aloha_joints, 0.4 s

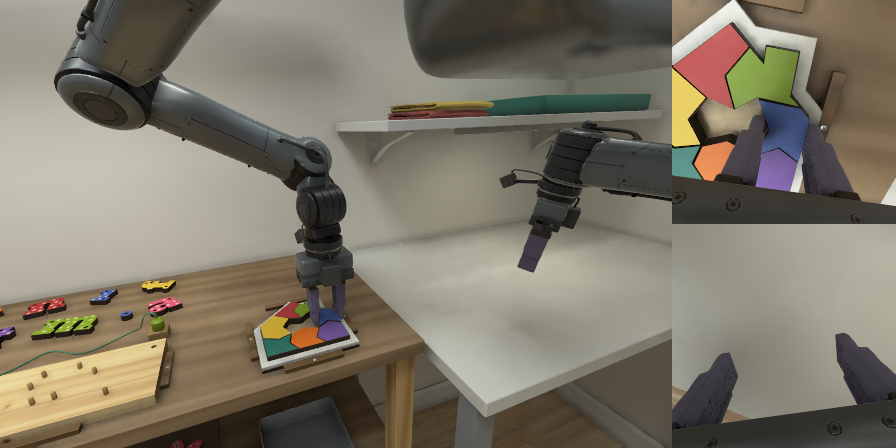R joints -39 2 -10 139 61 -91 92, 214 -245 99, 17 12 -98, 57 -82 0, 94. L joints 64 38 -111 113 -63 -32 -19, 289 168 27, -1 0 -100, -1 -100 0, 37. Torso joints 500. Base. Camera -221 325 365, 90 -32 -29, -35 -94 -4
[1.123, 0.665, -1.941, 1.979, -1.092, -0.564, -0.339, 0.39, -0.678, 0.031, -0.177, 2.433, 1.069, -1.580, 1.612, 1.00, 0.500, 0.000, 0.000, 0.000]

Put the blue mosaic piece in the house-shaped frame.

[1.122, 0.665, -1.941, 1.979, -1.090, -0.565, -0.342, 0.55, -0.678, 0.031, -0.177, 2.433, 1.069, -1.580, 1.612, 1.00, 0.500, 0.000, 0.000, 0.000]
